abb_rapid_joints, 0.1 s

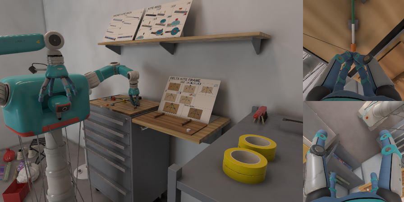R joints 116 56 -77 99 122 -98 -19, 394 -143 270, 0 0 -100, 0 100 0, 126, tips 0 -73 123, 72 0 123, 0 72 123, -72 0 123. L joints 105 128 -110 134 -87 89 102, 222 513 76, -8 12 -99, 19 98 10, 0, tips 0 6 124, 7 0 125, 0 -7 124, -7 0 125. Torso joints 482. Base. Camera 1139 -540 431, -57 79 -24, 81 58 0
T_ROB_R: MoveAbsJ [115.7,55.6,-76.6,99.2,122.2,-97.8,-19.1], vmax, fine, tool0;
T_ROB_R: g_MoveTo 126.1;
T_ROB_R: Set_thumb [0.0,-72.6,123.2];
T_ROB_R: Set_index [72.4,0.0,123.3];
T_ROB_R: Set_middle [0.0,72.4,123.3];
T_ROB_R: Set_ring [-72.4,0.0,123.3];
T_ROB_L: MoveAbsJ [105.5,128.1,-110.0,133.9,-86.8,89.1,102.5], vmax, fine, tool0;
T_ROB_L: g_MoveTo 0.1;
T_ROB_L: Set_thumb [0.0,6.2,124.4];
T_ROB_L: Set_index [7.2,0.0,124.7];
T_ROB_L: Set_middle [0.0,-7.3,124.1];
T_ROB_L: Set_ring [-7.0,0.0,124.8];
Set_torso [482.1];
Set_base [0.0,0.0,0.0];

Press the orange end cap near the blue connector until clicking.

T_ROB_R: Set_thumb [0.0,-72.5,123.2];
T_ROB_R: Set_middle [0.0,72.3,123.3];
T_ROB_L: MoveAbsJ [105.4,127.9,-110.1,134.0,-86.9,88.9,102.7], vmax, fine, tool0;
T_ROB_L: g_MoveTo 0.0;
T_ROB_L: Set_thumb [0.0,0.1,120.9];
T_ROB_L: Set_index [-0.6,0.0,120.3];
T_ROB_L: Set_middle [0.0,-0.4,120.8];
T_ROB_L: Set_ring [1.7,0.0,120.6];
Set_base [0.2,0.0,0.0];
